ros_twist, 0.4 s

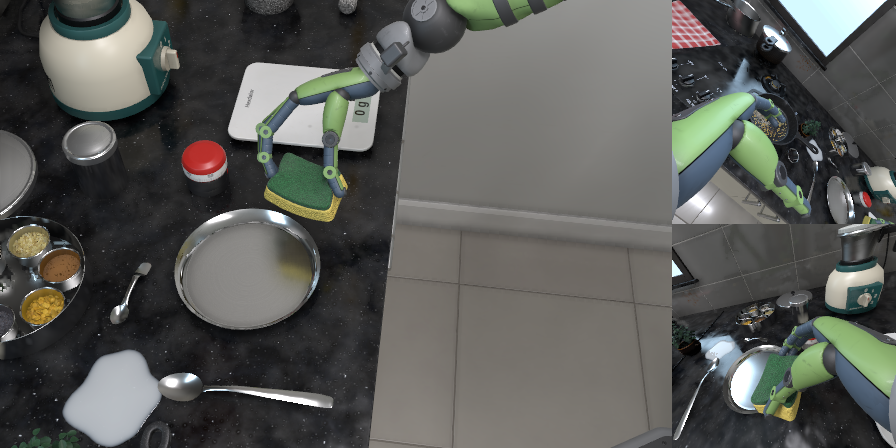R 764 -259 105, 15 67 -73, 97 -22 0, 77, tips 15 -6 144, 23 85 144, 6 87 143. L 664 273 235, 45 -79 -42, -76 -58 28, 118, tips 15 27 141, 23 -110 144, 6 -110 144. Camera 643 371 851, 8 -60 -80, -99 -13 0

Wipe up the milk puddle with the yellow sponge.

right_twist: {linear: {x: 0.081, y: 0.130, z: 0.005}, angular: {x: -0.01, y: 0.00, z: -0.53}}
right_gripper: {position: 0.074}
right_thumb: {thumb_x: 0.000, thumb_y: -0.005, thumb_z: -0.002}
right_index: {index_x: 0.000, index_y: 0.000, index_z: 0.000}
right_middle: {middle_x: 0.000, middle_y: 0.000, middle_z: 0.000}
left_twist: {linear: {x: 0.000, y: 0.001, z: 0.000}, angular: {x: 0.00, y: 0.00, z: 0.00}}
left_gripper: {position: 0.118}
left_thumb: {thumb_x: 0.000, thumb_y: 0.000, thumb_z: 0.000}
left_index: {index_x: 0.000, index_y: 0.000, index_z: 0.000}
left_middle: {middle_x: 0.000, middle_y: 0.000, middle_z: 0.000}
